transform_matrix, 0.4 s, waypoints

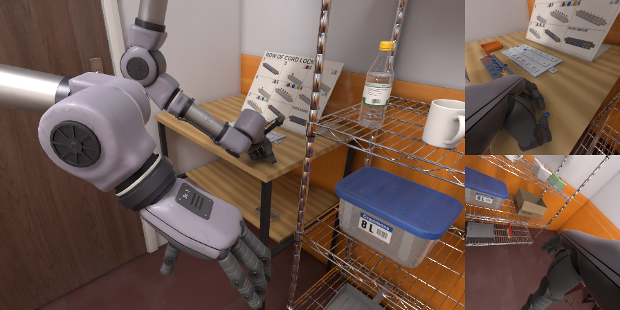R 167 -271 969, 0 0 -100, 100 0 0, 96, tips 15 -12 123, 26 105 124, 5 106 125, -16 106 122, -40 102 103. L 268 354 799, 49 9 -86, 34 -93 10, 5, tips 16 -32 108, 22 -61 110, 5 -43 74, -11 -40 66, -27 -38 59. Base. Camera 219 -541 1273, -8 89 -45, 100 9 -1
right matrix: 0.001 1.000 -0.001 0.167 1.000 -0.001 0.000 -0.271 0.000 -0.001 -1.000 0.969; gripper: 0.096; thumb: 0.015 -0.012 0.123; index: 0.026 0.105 0.124; middle: 0.005 0.106 0.125; ring: -0.016 0.106 0.122; little: -0.040 0.102 0.103
left matrix: 0.798 0.343 0.495 0.268 0.347 -0.934 0.088 0.354 0.492 0.102 -0.864 0.799; gripper: 0.005; thumb: 0.016 -0.032 0.108; index: 0.022 -0.061 0.110; middle: 0.005 -0.043 0.074; ring: -0.011 -0.040 0.066; little: -0.027 -0.038 0.059
base: 0.000 0.000 0.000

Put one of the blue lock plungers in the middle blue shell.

right matrix: 0.000 1.000 0.003 0.167 1.000 -0.001 0.007 -0.271 0.007 0.003 -1.000 0.969
left matrix: 0.798 0.343 0.495 0.268 0.348 -0.934 0.087 0.353 0.492 0.102 -0.865 0.799; gripper: 0.000; thumb: 0.015 -0.037 0.108; index: 0.022 -0.055 0.110
